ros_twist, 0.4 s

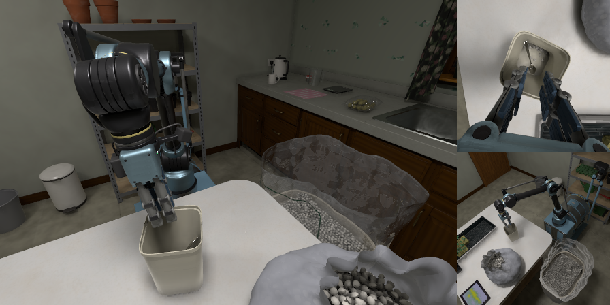R 912 -190 1101, 2 11 -99, 99 -17 0, 30. Camera 1275 -228 1425, -76 41 -50, 48 88 -1

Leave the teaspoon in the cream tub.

twist: {linear: {x: -0.005, y: -0.031, z: 0.140}, angular: {x: 0.63, y: -0.11, z: 0.00}}
gripper: {position: 0.072}
